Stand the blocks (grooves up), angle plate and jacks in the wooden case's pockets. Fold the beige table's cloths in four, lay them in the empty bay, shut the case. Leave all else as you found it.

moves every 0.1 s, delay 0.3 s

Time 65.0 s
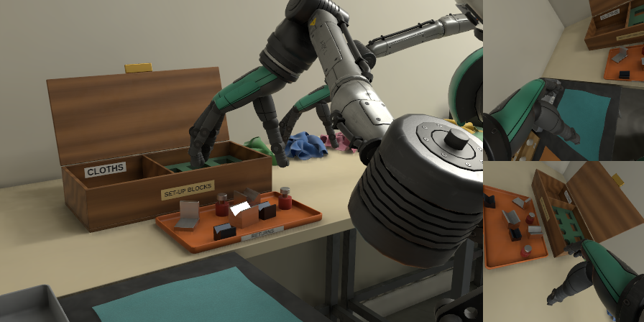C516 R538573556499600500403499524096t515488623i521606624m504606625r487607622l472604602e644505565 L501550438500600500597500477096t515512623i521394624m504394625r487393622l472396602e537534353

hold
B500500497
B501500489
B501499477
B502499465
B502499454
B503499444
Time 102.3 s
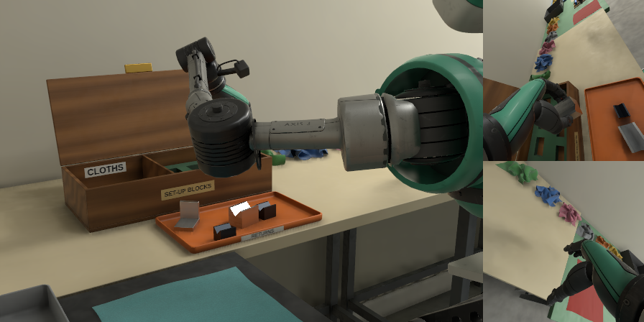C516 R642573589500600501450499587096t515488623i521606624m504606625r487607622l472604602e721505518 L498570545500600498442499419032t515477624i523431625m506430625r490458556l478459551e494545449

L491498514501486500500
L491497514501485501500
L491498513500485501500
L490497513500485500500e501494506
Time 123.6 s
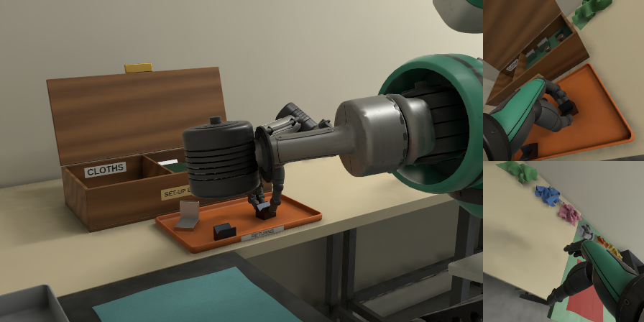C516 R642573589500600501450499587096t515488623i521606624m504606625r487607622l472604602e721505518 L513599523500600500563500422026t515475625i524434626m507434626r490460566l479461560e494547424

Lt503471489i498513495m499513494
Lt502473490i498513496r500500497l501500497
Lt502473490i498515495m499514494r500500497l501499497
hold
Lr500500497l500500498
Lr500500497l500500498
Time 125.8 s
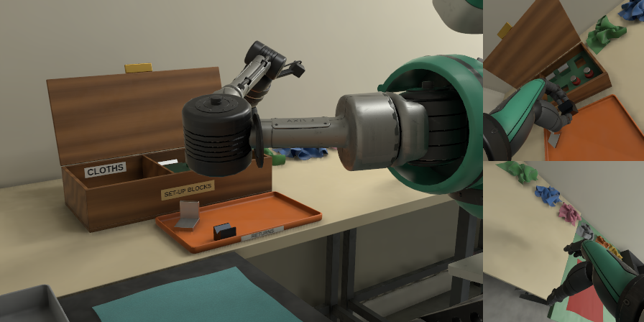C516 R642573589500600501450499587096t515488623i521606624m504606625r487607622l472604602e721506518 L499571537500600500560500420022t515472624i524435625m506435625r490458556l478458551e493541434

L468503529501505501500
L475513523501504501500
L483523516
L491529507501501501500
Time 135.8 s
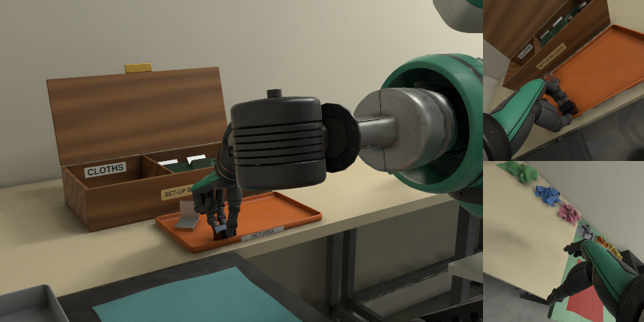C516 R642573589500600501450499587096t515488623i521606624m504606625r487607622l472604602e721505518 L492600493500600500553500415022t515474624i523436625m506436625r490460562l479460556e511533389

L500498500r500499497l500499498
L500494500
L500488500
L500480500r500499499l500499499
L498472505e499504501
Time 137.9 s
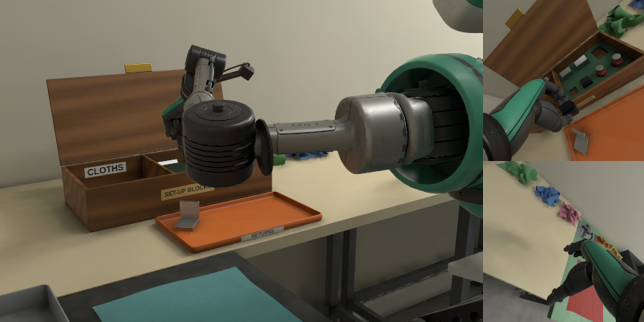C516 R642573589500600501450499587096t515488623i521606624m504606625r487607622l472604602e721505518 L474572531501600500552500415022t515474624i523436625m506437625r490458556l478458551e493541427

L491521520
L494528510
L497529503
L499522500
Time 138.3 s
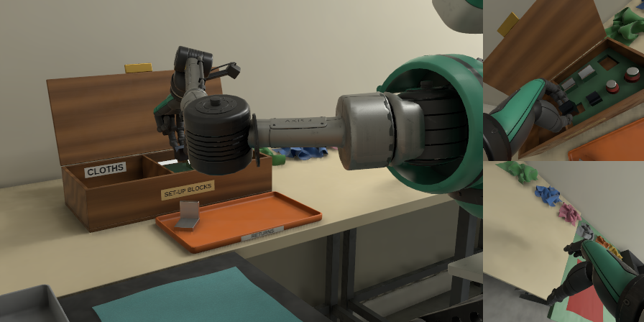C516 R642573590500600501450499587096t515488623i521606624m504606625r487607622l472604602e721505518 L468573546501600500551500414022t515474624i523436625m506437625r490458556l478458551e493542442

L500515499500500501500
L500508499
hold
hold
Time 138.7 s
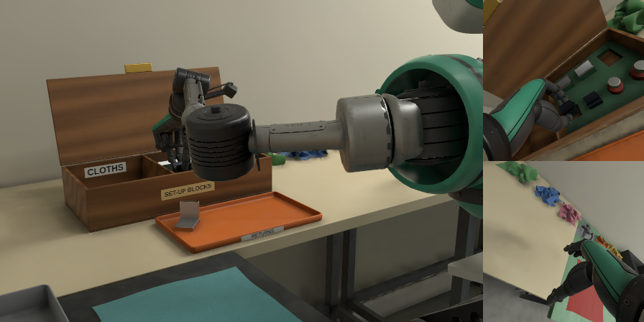C516 R642573589500600501450499587096t515488623i521606624m504606625r487607622l472604602e721505518 L466584549500600501551501414022t515474624i523436625m506437625r490458556l478458551e493546444

Lt502472490i499513496r500499500
hold
hold
hold
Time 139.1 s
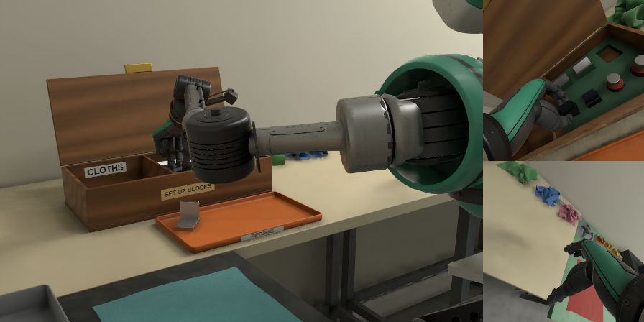C516 R642573589500600501450499587096t515488623i521606624m504606625r487607622l472604602e721505518 L466586548499600501551501414022t515474624i523436625m506437625r490458556l478458551e493546443

hold
L501499500
L501500500500501500500
L501502500
L500503500
L500504500
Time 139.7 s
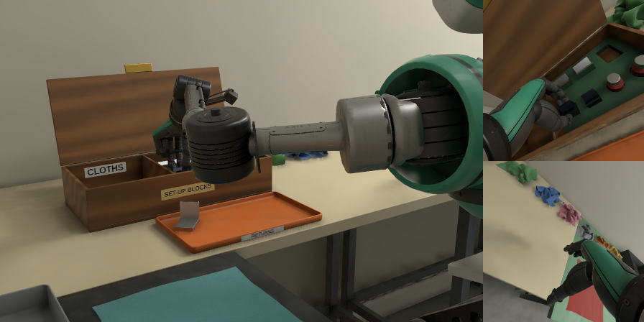C516 R642573589500600501450499587096t515488623i521606624m504606625r487607622l472604602e721505518 L466586548499600501551501414022t515474624i524436625m506436626r490457556l478458551e493546443

L500504500
L500504500
L500503500
L501503500
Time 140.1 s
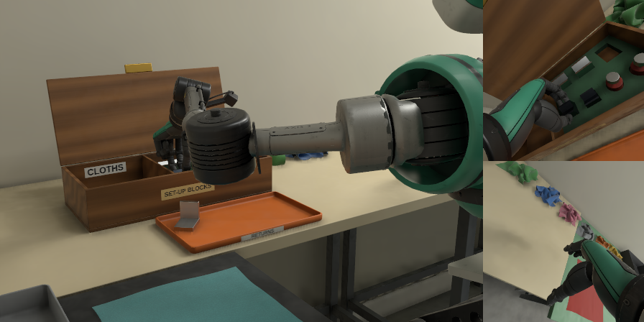C516 R642573589500600501450499587096t515488623i521606624m504606625r487607622l472604602e721505518 L466588549499600501551501414022t515474624i524436625m506436626r490457556l478458551e493547443

L501503500
L500502499
hold
hold
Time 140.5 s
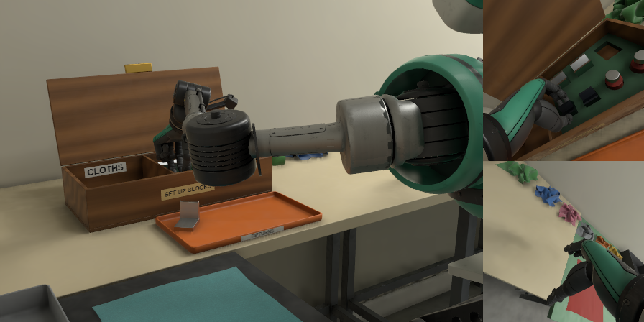C516 R642573589500600501450499587096t515488623i521606624m504606625r487607622l472604602e721505518 L466590549500600501551501414022t515474624i524436625m506436626r490457556l478458551e493547443

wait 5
L501499500t501485496i499507498m500508497
Lt501500500i500501500m500501500
Lt500501500i500499500m500499500
Lt500501500i500498500m500498500
Lt500501500i500498500m500498500
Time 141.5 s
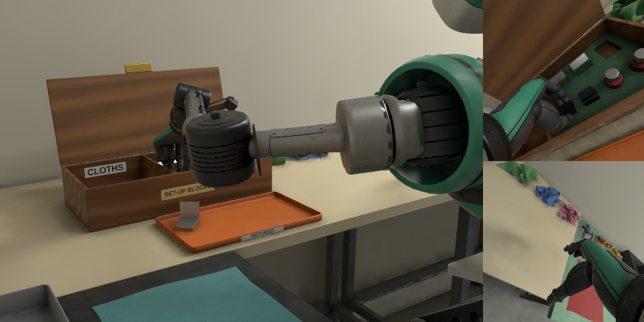C516 R642573589500600501450499587096t515488623i521606624m504606625r487607622l472604602e721505518 L467590549499600501551501414023t515474624i524436625m507436626r490457556l478458551e493548443

Lt500502500i500497500m500497500
Lt500504500i500495500m500494500r500502503l500502503
Lt500502500r500503504l500501503
Li499497500m500497499r500502507l501503504
Lt500499500l501501505
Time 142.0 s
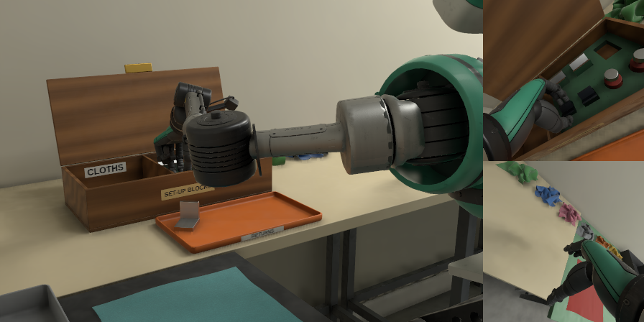C516 R642573589500600501450499587096t515488623i521606624m504606625r487607622l472604602e721505518 L467590549499600501551501414030t515477625i524433625m507433626r490457556l478458551e493548443

Lr500500504l500500503
Ll500500503
Lr500500502
Lr500500502
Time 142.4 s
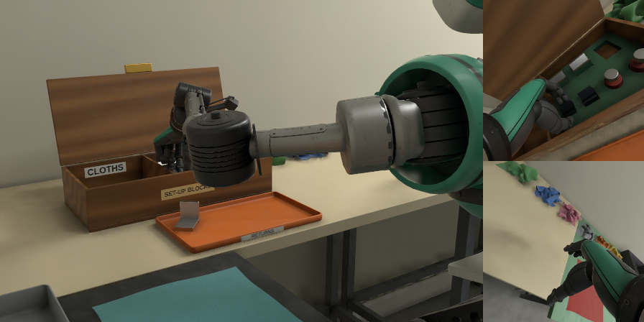C516 R642573589500600501450499587096t515488623i521606624m504606625r487607622l472604602e721505518 L467590549499600501551501414035t515479625i524429625m507429625r490460563l478461556e493548443

Ll501500501
L500499499l501500501
L500495499
L500490500
L500480500
L500472500500499500500e499488502
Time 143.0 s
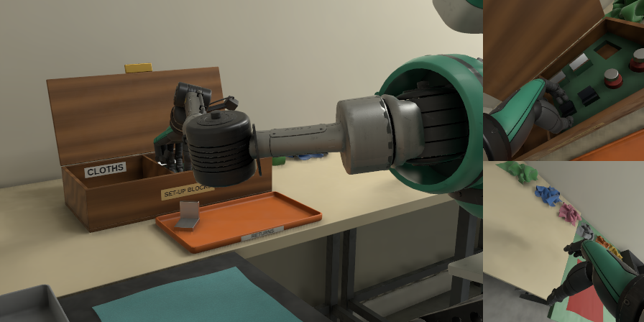C516 R642573589500600501450499587096t515488623i521606624m504606625r487607622l472604602e721505518 L467590548499600501551501414034t515478625i524429625m507429625r490460566l479461559e493548443

L501464499500497499500
L501462498500495499500
L502471496500491500500
L502484493499487500500
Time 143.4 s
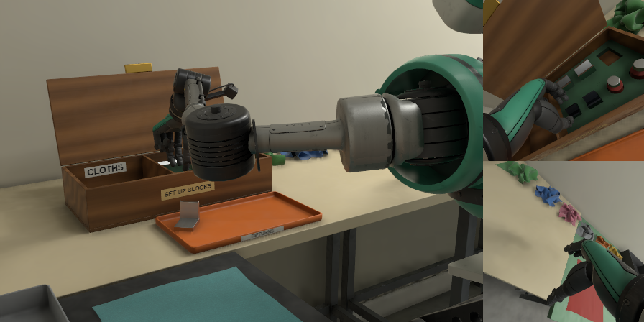C516 R642573589500600501450499587096t515488623i521606624m504606625r487607622l472604602e721505518 L467582548499600501551501414034t515478625i524429625m507429625r490460566l479461559e493545443

L502495491499484500500
L502499490500483500500
L503501490500482500500
L502501489499482500500
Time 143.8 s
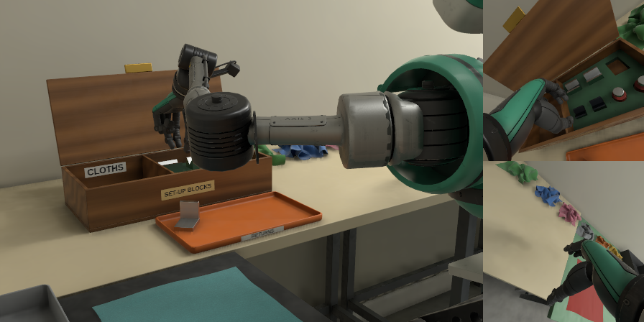C516 R642573589500600501450499587096t515488623i521606624m504606625r487607622l472604602e721505518 L467572546500600500563500422034t515478625i524429625m507429625r490460566l479461559e493542444

L502501489499482500500
L503500490500482500500
L503501490500482500500
L503501490499482499500
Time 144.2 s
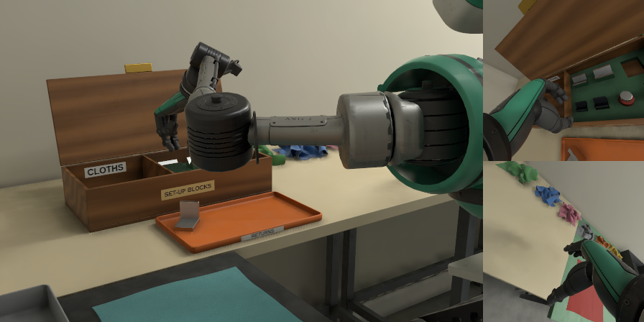C516 R642573589500600501450499587096t515488623i521606624m504606625r487607622l472604602e721505518 L468572542499600500580501440034t515478625i524429625m507429625r490460566l479461559e493541443

L503501490499482499500
L503500490499482500500
L503501490499482500500e501497505
L502501490499482500500
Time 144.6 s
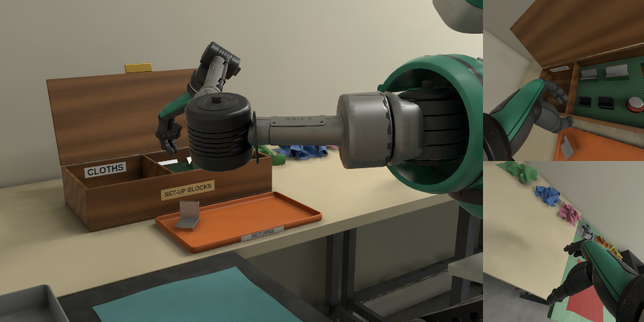C516 R642573589500600501450499587096t515488623i521606624m504606625r487607622l472604602e721505518 L469572538500600500593500463034t515478625i524429625m507429625r490460566l479461559e493542444

L502500490500482500500
L502501490500482500500
L502501491500482500500
L502502493499483500500
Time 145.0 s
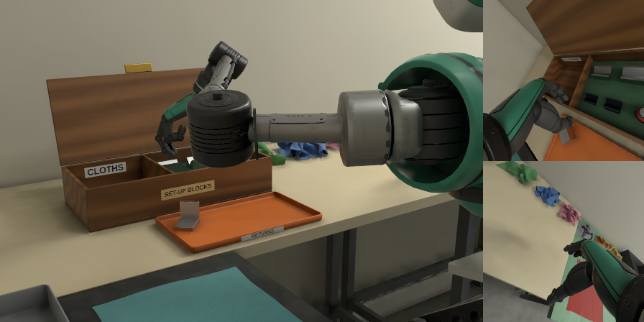C516 R642573589500600501450499587096t515488623i521606624m504606625r487607622l472604602e721505518 L470573534499600500599501487034t515478625i524429625m507429625r490460566l479461559e493541446

L501502495499489500500
L501501498
hold
hold
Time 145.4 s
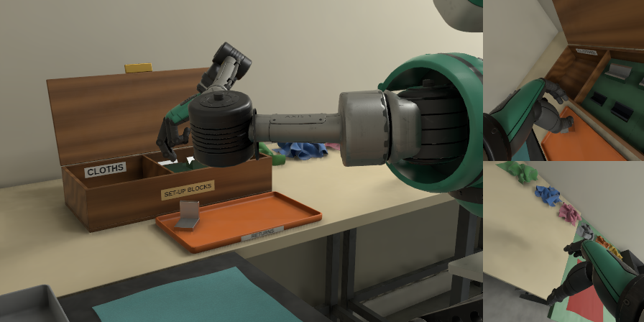C516 R642573589500600501450499587096t515488623i521606624m504606625r487607622l472604602e721505518 L471573531499600500599501511034t515478625i524429625m507429625r490460566l479461559e494541448

L501501497500493500500
L501502495500486500500
L501503494500482499500e502499511
L502503494500482499500e501491509
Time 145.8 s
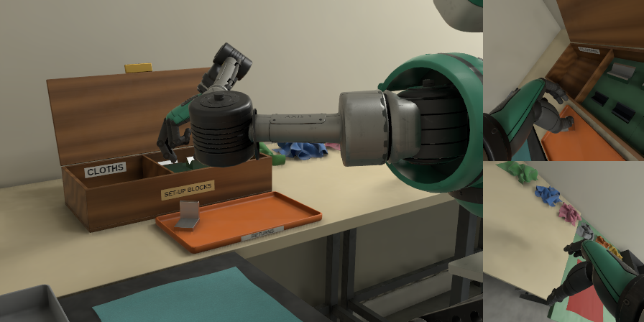C516 R642573589500600501450499587096t515488623i521606624m504606625r487607622l472604602e721505518 L471573530499600500599501513034t515478625i524429625m507429625r490460566l479461559e494542449

L502503494500481500500e501482507
L502503493500481500500e502477507
L501502493500482500500e503475508
L502502493500482500500e503479507
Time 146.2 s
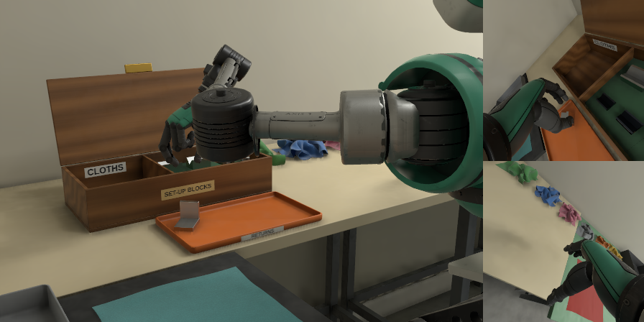C516 R642573589500600501450499587096t515488623i521606624m504606625r487607622l472604602e721505518 L471575528500600500593500537034t515478625i524429625m507429625r490460566l479461559e494541452

L501503493499482500500e504482508
L501503494499482499500e505483508
L501502494500482499500e505483508
L502504493500482500500e504488508
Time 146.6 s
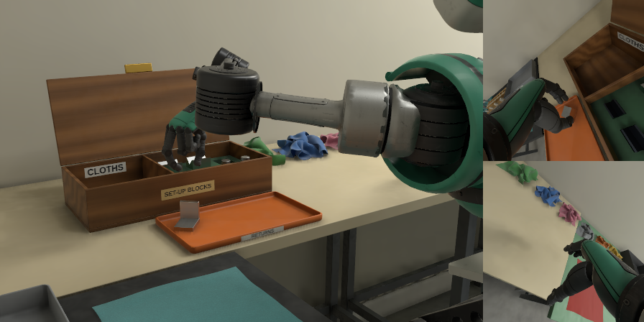C516 R642573589500600501450499587096t515488623i521606624m504606625r487607622l472604602e721505518 L472576525499600500581500559034t515478625i524429625m507429625r490460566l479461559e495532455

L502503493500482500500e504490508
L501502494500482500500e504491507
L501501494500482499500e505489507
L502504493500482499500e504492508
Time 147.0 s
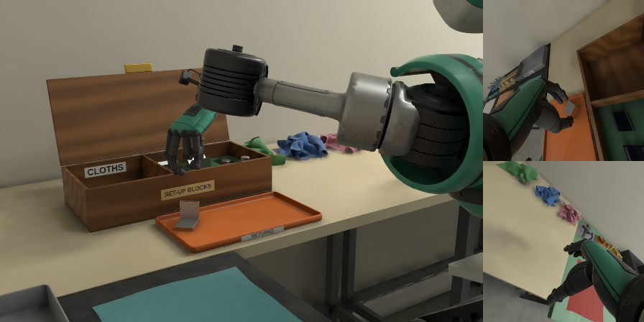C516 R642574589500600501450499587096t515488623i521606624m504606625r487607622l472604602e721505518 L472578522499600500563501577034t515478625i524429625m507429625r490460566l479461559e497526458

L502502494500482500500e504493507
L501504494500482500500e503496506
L501506494500483500500e502498504
L501511494500485500500e501501504
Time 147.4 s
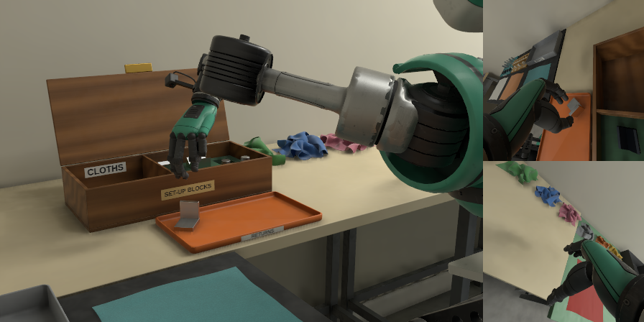C516 R642573589500600501450499587096t515488623i521606624m504606625r487607622l472604602e721505518 L473579520500600500542500591034t515478625i524429625m507429625r490460566l479461559e499522460

L501518496500490499500
L500523498
L500521500500499500500
L500514500
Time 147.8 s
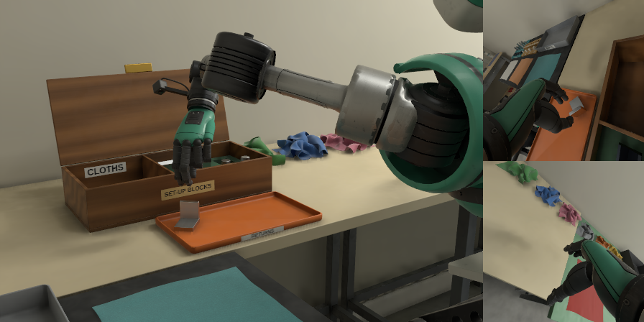C516 R642573589500600501450499587096t515488623i521606624m504606625r487607622l472604602e721505518 L473582518499600500520500598034t515478625i524429625m507429625r490460566l479461559e500521462

L500506500
hold
hold
L500501499t500496500i500503500m500502500
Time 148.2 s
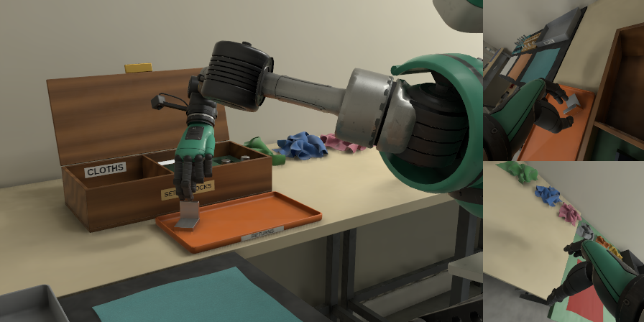C516 R642573589500600501450499587096t515488623i521606624m504606625r487607622l472604602e721505518 L473590518500600500518500598034t515478625i524429625m507429625r490460566l479461559e499524463

L501503499499500500500t500494500i500505500m500505500
L501507499498500500500t500494500i500505500
L501510499498500500500t500499500i500501500m499500500
L500512498498500500500t500493498i500504499m500503499r500500499
L500511498498500500500t500499500i500501500m500502500r501500500
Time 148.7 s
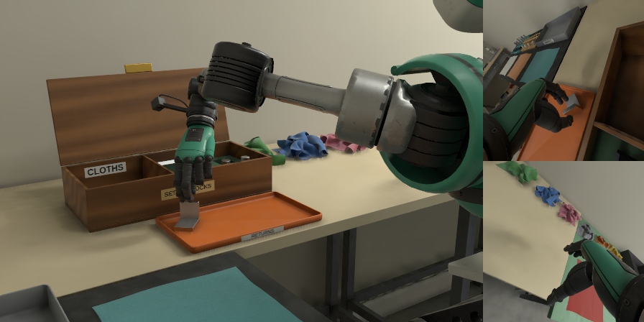C516 R642573589500600501450499587096t515488623i521606624m504606625r487607622l472604602e721505518 L473590517500600499518501598029t515475625i524431625m507431625r490460566l479461559e499525463

L500508498t500495499i500503500m500502500r500500499
L501505499499500501500t501492498i499504499m500503499r500500497l500500498
L501502499t500502500i500499500m500500501r499500500l500500501
Lm500500501r500500501l500500501
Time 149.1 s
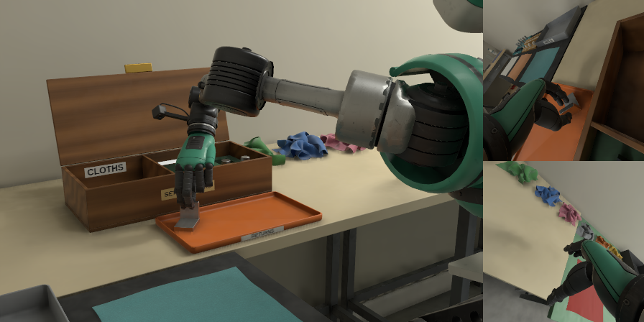C516 R642573589500600501450499587096t515488623i521606624m504606625r487607622l472604602e721505518 L473595517500600497518503598020t515469624i524435625m506434625r490460566l479461559e499527465

Lt499507502
Lt500500501i500502500m500503500
Lt500496500i500504500m500506499
Lt500493500i500504500m500506500
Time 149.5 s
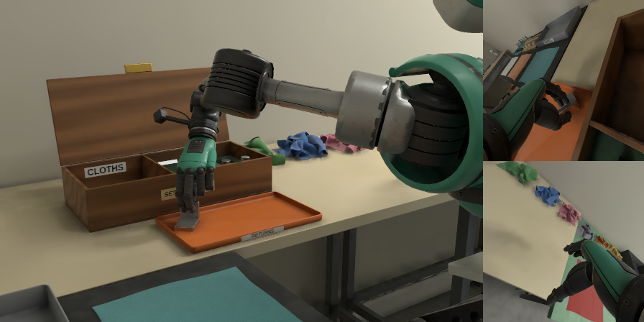C516 R642573589500600501450499587096t515488623i521606624m504606625r487607622l472604602e721505518 L474596516499600496518505598019t515469624i523436625m506435625r490460565l479461559e499528465

Li500504500m500505500
Lt500495500i500505500m500505500
Lt500500499m500505500
Li500505500m500505500
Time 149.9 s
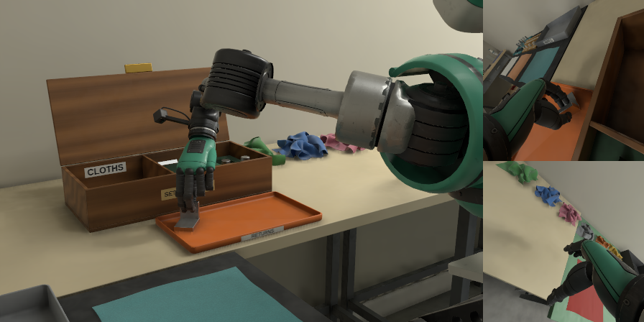C516 R642573589500600501450499587096t515488623i521606624m504606625r487607622l472604602e721505518 L474596516499600496518505598014t515468624i523438625m506440625r490460566l479461560e499528465

Lt500501500i500505500m500500499
L500500500i500505500m500499499
Li500503500m500502499
Lt502484495i498507497m499510497r500500499l500500499
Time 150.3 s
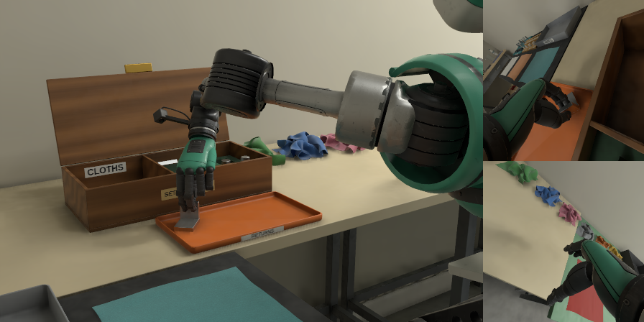C516 R642573589500600501450499587096t515488623i521606624m504606625r487607622l472604602e721505518 L474596516499600496518505598008t515466624i524443625m506444626r490460566l479461560e499528465

Lt504469486i496514493m499516492r500500497l500500497
Lt506459477i495520489m498520488l501500497
Lt505461478i496519490r500500497
Lt505461478i496520490m496520488r500500497l501499498
